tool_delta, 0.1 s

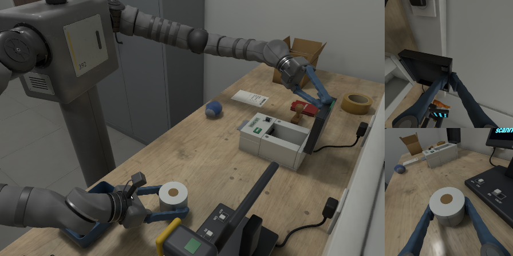R -57 579 483, 71 49 50, 55 5 -83, 74. L 380 399 690, 40 28 -87, 13 -96 -25, 5. Camera 617, -1 58 82, 100 1 0

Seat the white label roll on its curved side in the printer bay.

R533499492499496523486 L501499500501500501496
